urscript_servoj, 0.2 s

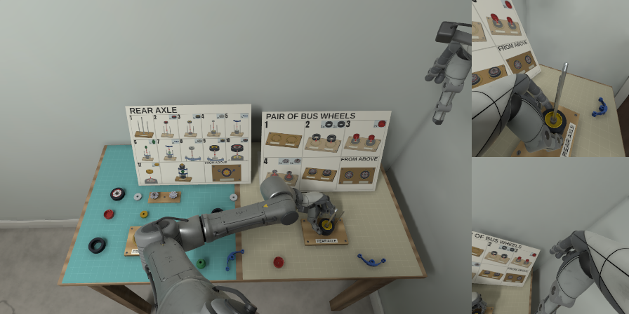R joints 106 35 -57 84 -108 100 -113, 605 47 553, 0 0 -100, 100 0 0, 104, tips 9 -10 133, 25 112 135, 7 113 135, -11 113 131. L joints 20 46 -45 110 63 -39 33, 535 111 53, -26 -59 -76, -91 41 0, 32, tips 13 -16 134, 16 -80 136, 7 -48 68, -11 -46 60. Torso joints 833. Base. Camera 80 224 908, 55 25 -80, 40 -92 -1
servoj([1.8432, 0.6128, -0.9886, 1.4614, -1.8873, 1.7489, -1.9711]) # right
rq_move(0) # right
set_thumb([0.009, -0.010, 0.133]) # right
set_index([0.025, 0.112, 0.135]) # right
set_middle([0.007, 0.113, 0.135]) # right
set_ring([-0.011, 0.113, 0.131]) # right
servoj([0.3530, 0.7985, -0.7845, 1.9280, 1.0935, -0.6795, 0.5798]) # left
rq_move(176) # left
set_thumb([0.013, -0.016, 0.134]) # left
set_index([0.016, -0.080, 0.136]) # left
set_middle([0.007, -0.048, 0.068]) # left
set_ring([-0.011, -0.046, 0.060]) # left
set_torso([0.833])
set_base([0.000, 0.000, 0.0000])

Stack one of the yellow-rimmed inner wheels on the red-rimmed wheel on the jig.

servoj([0.3528, 0.7983, -0.7843, 1.9287, 1.0924, -0.6799, 0.5805]) # left
rq_move(156) # left
set_thumb([0.012, -0.010, 0.134]) # left
set_index([0.016, -0.088, 0.136]) # left
set_middle([0.007, -0.047, 0.072]) # left
set_ring([-0.011, -0.045, 0.064]) # left
set_base([0.000, 0.000, -0.0002])
